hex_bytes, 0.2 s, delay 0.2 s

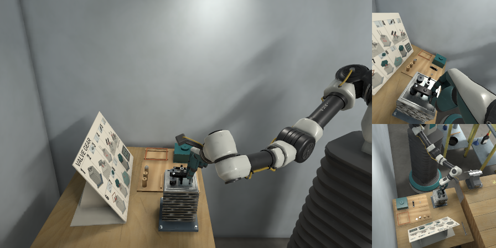R 49 487 632, -25 97 3, -3 -3 100, 2, tips 15 35 124, 16 59 125, 7 45 63, -10 43 56, -22 42 50. Base. Camera 698, 3 43 90, 100 -8 0

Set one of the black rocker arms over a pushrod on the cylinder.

7FB80282F800800800FFF800800800800800800800800800800800800800800800800800800
